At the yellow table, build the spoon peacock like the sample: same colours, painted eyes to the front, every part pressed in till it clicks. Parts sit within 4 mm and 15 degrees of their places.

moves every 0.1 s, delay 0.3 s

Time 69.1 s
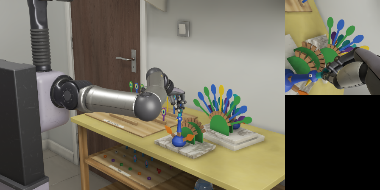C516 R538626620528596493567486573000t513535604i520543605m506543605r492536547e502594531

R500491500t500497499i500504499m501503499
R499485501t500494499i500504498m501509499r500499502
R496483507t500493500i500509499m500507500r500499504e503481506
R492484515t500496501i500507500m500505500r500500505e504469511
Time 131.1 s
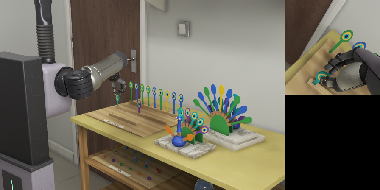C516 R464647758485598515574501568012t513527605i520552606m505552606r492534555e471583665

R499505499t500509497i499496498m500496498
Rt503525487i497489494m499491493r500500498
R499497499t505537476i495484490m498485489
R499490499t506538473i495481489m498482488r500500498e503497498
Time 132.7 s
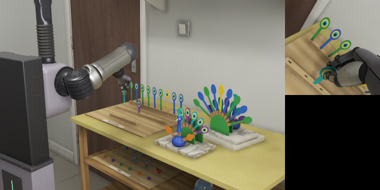C516 R476637740494599508573499568000t513537604i520545605m506546605r492534549e484570651

R535491436492499491500e520486448
R535493436492499491500e518489447
R535495437492499491500e516493446
R536496437492499491500e514498445
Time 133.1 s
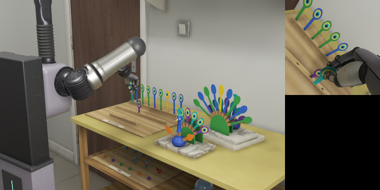C516 R487633720503600501572497569000t513537604i520545605m506546605r491535547e492563636

R535498437492499491500
R536499437492499491500
R536500437492499490500
R536500437492499490500
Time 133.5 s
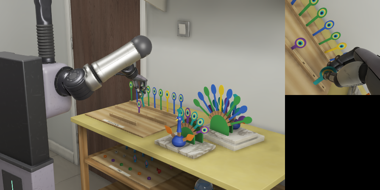C516 R499631699513599493571495570000t513537604i519545605m506546605r491535547e498560618

R536501437493499491500e503524435
R536501438493499491500e502537431
R536502439493499492500e499551430
R535502441493499492500e495574433
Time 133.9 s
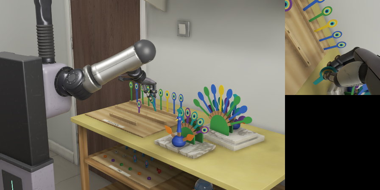C516 R511631679524596485570494572000t513537604i519545605m506546605r491535547e500562599

R530503448494499493500e490584442
R526504455495500494500e486583455
R521504465496500495500e484564470
R517504473496501496500e485545478
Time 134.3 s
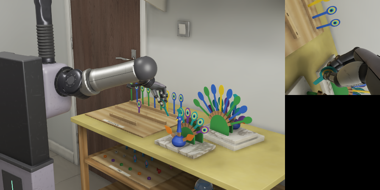C516 R523631659532592479568493573000t513537604i519545605m506546605r491535547e500576577

R511502483
hold
hold
hold
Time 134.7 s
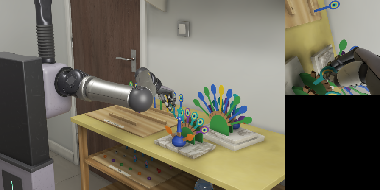C516 R531632646538589475567492574000t513537604i519545605m506546605r491535547e496599565

R499500500
hold
hold
hold
hold
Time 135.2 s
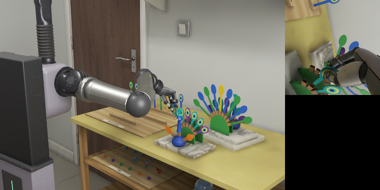C516 R533633644538588474568493573000t513537604i519545605m506546605r491535547e495602564

Rt507535476r500501499
R499499502
hold
hold
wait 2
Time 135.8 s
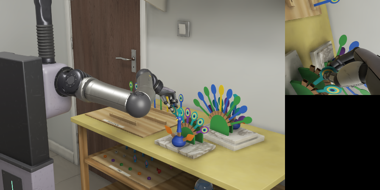C516 R532633644538588474568493573000t513537604i519545605m506546605r491536546e495602563

R500501500499501501500
R502503499499503501500
R502505498
R503505498
R503506497
R504507496
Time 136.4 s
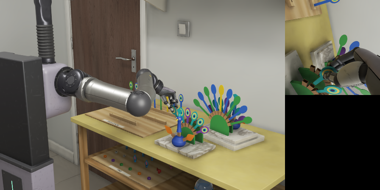C516 R533633644537589473568493573000t513537604i519545605m506546605r491536546e495601564

R504509495
R505510494
R505510494
R505510494
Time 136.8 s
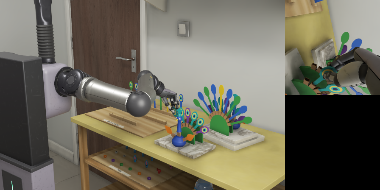C516 R534635643537589472570494571000t513537604i519545605m506545605r491536546e495602564

R504507496
R503506497
R501502500499501501500
R498497503
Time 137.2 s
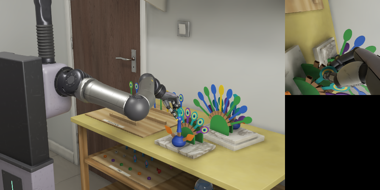C516 R535638641537589472570493572000t513537604i519545605m506545605r491536546e493605562

hold
R498497503
hold
hold
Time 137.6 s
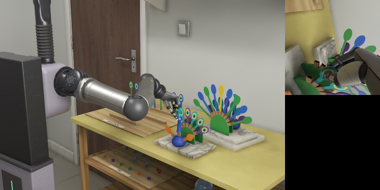C516 R535638641537589472570494571000t513537604i519545605m506545605r491536546e493605562

hold
R498498501t504520491i498489496m499490495
R499499501t501500500i500499500m500499500
Rt500499500i500501500m500501500
R498497503t500498500i500503500m500503500
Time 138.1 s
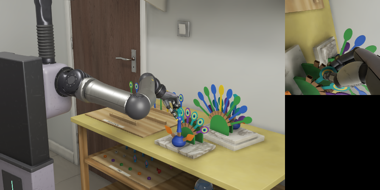C516 R535638641536589471570495571000t513536604i519545605m506545605r491536546e494603563

R495492505t500498499i500504499m500504499
R491486509t500493500i500507500m500506500r500499502
R489482512t500493500i500505500m500504500r500499504
R487481515501500500500r500500505
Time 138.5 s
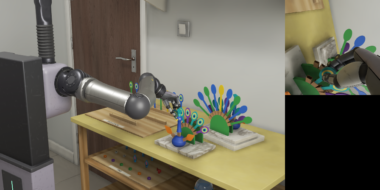C516 R535637642536589471570494571002t513533605i520547606m506548605r491536546e494603563

R486484521502500502500t500498500r500499505
R483487528504500504500m499500500r500499504
R480491540506500507500r500499504
R476493550508500510500
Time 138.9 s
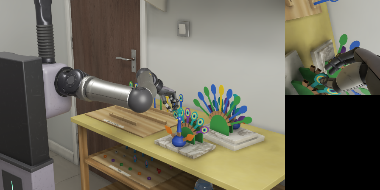C516 R532632645536589472570494571014t513526604i520553605m506552605r491535551e496598565

R473495559509501512500
R470497564510501513500
R469500566511501513500
R468502567512500513500
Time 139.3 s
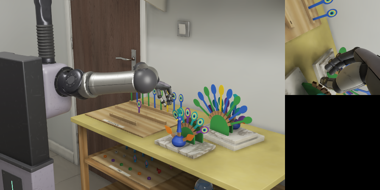C516 R526629658530593477571495571014t513526604i520553605m505552605r491534555e500583574

R469505567512500513500e501483556
R469507566512500513500e500492555
R470509566511500513500e499498554
R470511566511500513500e497502554
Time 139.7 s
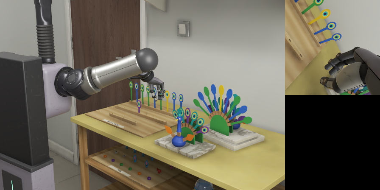C516 R517629676518597486572497569014t513526604i520553605m505552605r491534555e502568592

R470513565511500513500e496507553
R470516564511501512500
R472518560511501512500
R475519555510501510500
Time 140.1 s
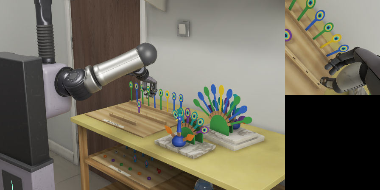C516 R507633700502600500572499569014t513526604i520553605m505552605r491534555e502566610

R480518544508500508500
R485516533506500506500
R491511519
R495506509
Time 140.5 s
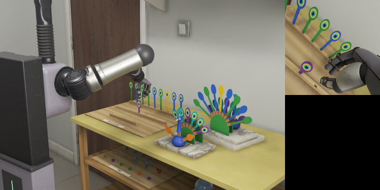C516 R498638719489599510573501568014t513526604i520553605m505552605r491534555e500569626

hold
hold
hold
hold
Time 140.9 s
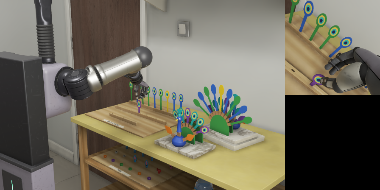C516 R495642726485598514573501568014t513526604i520553605m505552605r491534555e498573633

hold
hold
R499498499
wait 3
R499507499
R498514499
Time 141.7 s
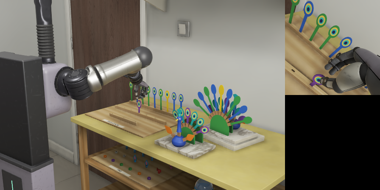C516 R495642726485598514573501568014t513526604i520553605m505552605r491534555e498573633

R498520499e502512503
R498521500501501500500t500504500i500496500m500496500
R499517500t500505500i500495500
R499513500t500505500i500495500m500495500
R499509500t500505500i500494500m500495500
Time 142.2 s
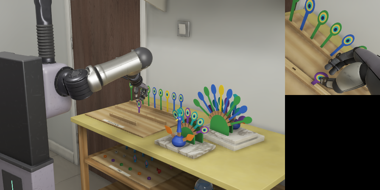C516 R495645725485598514573501568014t513526604i520553605m505552605r491534555e498574634

R499506500t500504500i500494500m500495500
R499504500t500505500i500494500m500495500
Rt501507497i499496498m500497498
R499497499t503523489i497490495m499491494r500500498
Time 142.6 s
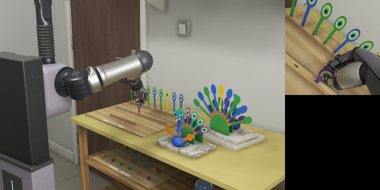C516 R495650725485598515574501568003t513531605i520547606m505547605r491534555e499577635

R499490499t505535479i495484491m499485490
R499484498499500499500t506536476i495481490m499483489r500500498
R500482495t506536476m499482488r500500498
R504484486496499496500i495481489r500500498
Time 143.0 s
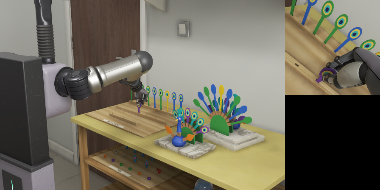C516 R495651725485598515574501567000t513534604i520544605m505544605r491534555e499578635

R508488476493499493500t506535477i495480489r500500498
R514490462490499488500r500500498
R517492452487499485500e505484474
R520492444485498483500r500501498e505484470
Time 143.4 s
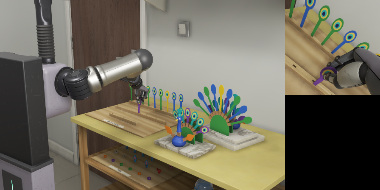C516 R495647724486598514574500568000t513535604i520544605m505544605r491534552e499575633

R522493440483498482500e505485468
R523493437483498481500
R524494436482498481500r500501498
R525494436482498481500
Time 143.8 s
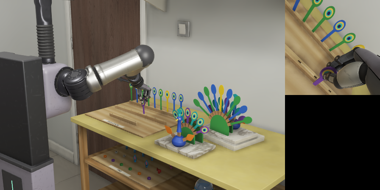C516 R501644710500600502573498569000t513535604i520544605m506544605r491535550e500570626

R525494437482499481500
R525495438483499481500e501494467
R524496440483498481500e501497468
R524498441483498481500e501500469
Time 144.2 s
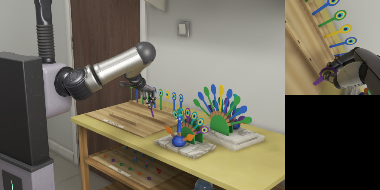C516 R510642690521597484571497571000t513535604i520544605m506544605r491536548e501565615

R523500443483498481500e500501472
R521501448485499483500
R518502454487499485500
R515502464490499489500
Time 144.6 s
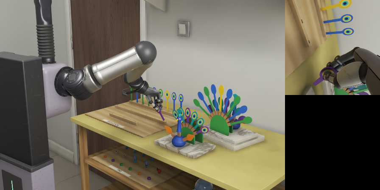C516 R518641670540586468568496573000t513535604i520544605m506544605r491536547e501563604

R511502472492499492500
R507501483495500495500
hold
hold
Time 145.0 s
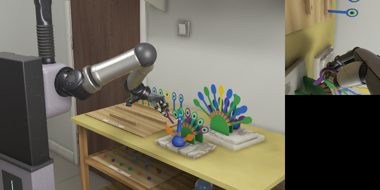C516 R525641654554572457566495575000t513535604i520544605m506544605r491536547e501564597

hold
hold
hold
hold
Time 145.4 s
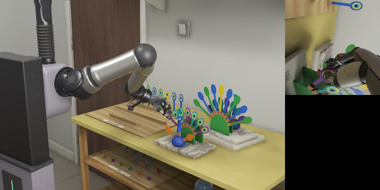C516 R527641650557568454566496575000t513535604i520544605m506544605r491536547e501564595

R499500501
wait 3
R501501499501502498500
R503502498503503497500
R504503497
R504503496
R505503495
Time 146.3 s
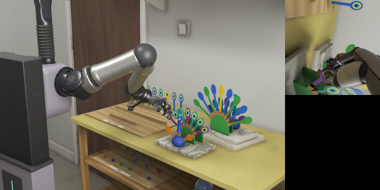C516 R528642650557568453567495574000t513535604i520544605m506544605r491536547e501564595

R505504494500501500500
R506505493
R507506492
R507506492
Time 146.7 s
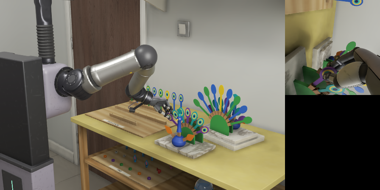C516 R529643648557568454568492573000t513535604i520544605m506544605r491536547e501565595

R507506492
hold
hold
R500500500
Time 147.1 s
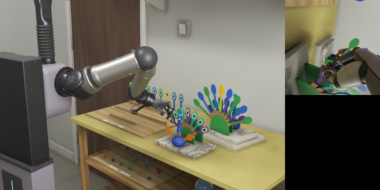C516 R531645646557568454568492573000t513535604i520544605m506544604r491536547e502567593

R497498503
R496498504
hold
hold
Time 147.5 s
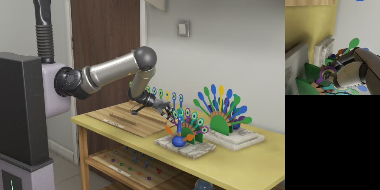C516 R531645646557568454568492573000t513535604i520544605m506544604r491536547e502567592

Ri495481490r500500499
hold
hold
R498498501t502519491i498490496m499490495
R499499501t500499500i500500499m500499500r500500501
